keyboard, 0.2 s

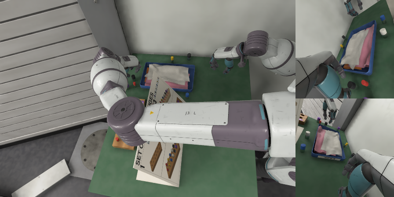R 268 857 689, 1 100 1, -74 0 67, 36, tips 21 29 154, 30 86 154, 6 86 154. L -212 873 731, -11 98 18, -84 1 -55, 19, tips 21 -31 153, 23 -85 154, 9 -55 93. Base. Camera 945, -12 84 53, 99 14 0

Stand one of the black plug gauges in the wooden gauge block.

L> f4 x1
